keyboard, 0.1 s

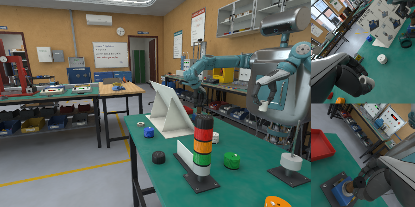R 281 275 1053, 0 100 -1, 82 0 57, 32, tips 16 24 124, 24 71 125, 7 71 126. L 450 174 680, 0 100 0, 100 0 -3, 21, tips 15 -28 124, 21 -62 124, 3 -66 125. Base. Camera 398, 0 25 97, 100 2 0

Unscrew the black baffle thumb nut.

R> e13 z4 thumb 0 -1 0 index 0 2 0 middle 0 1 0 L> x15
